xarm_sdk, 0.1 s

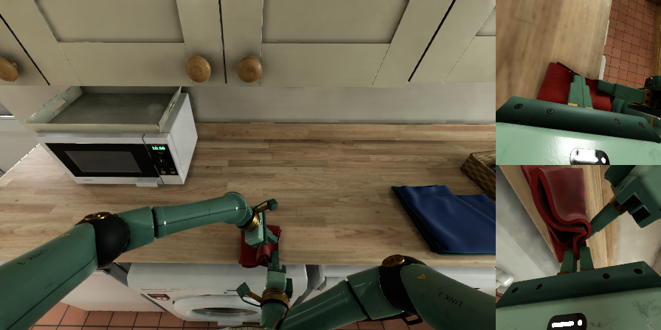R 339 -84 934, 93 -13 -35, 35 -4 94, 7. L 389 -80 942, -7 -59 -81, -100 1 8, 0. Base. Head 0 46. Camera 99 0 1584, 70 0 -72, 0 -100 0
right.set_servo_cartesian([338.5, -83.7, 934.0, 110.3, 0.3, 82.2])
right.set_gripper_position(56)
left.set_servo_cartesian([389.2, -79.9, 942.0, 174.4, -35.8, -87.0])
left.set_gripper_position(0)
base.move(0.0, 0.0, 0.0)
head.move(0.1, 45.8)

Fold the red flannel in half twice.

right.set_servo_cartesian([332.8, -83.7, 933.6, 110.2, 0.4, 82.2])
right.set_gripper_position(33)
left.set_servo_cartesian([382.5, -79.9, 940.7, 174.3, -35.7, -87.0])
